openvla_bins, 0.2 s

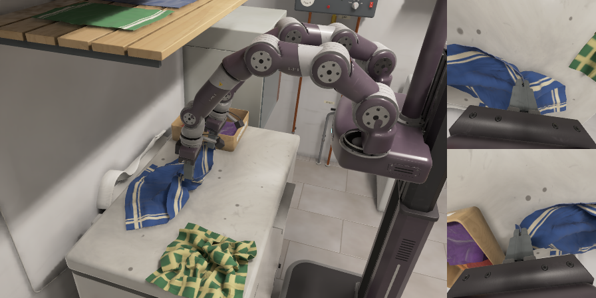R -44 -19 1355, -19 79 59, -34 51 -79, 3. L -113 82 1199, -11 83 55, -21 52 -83, 2. Base. Camera 812, 2 -84 -54

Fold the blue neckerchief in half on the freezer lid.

128 128 127 128 128 128 3 128 129 127 128 128 128 0 128 127 128
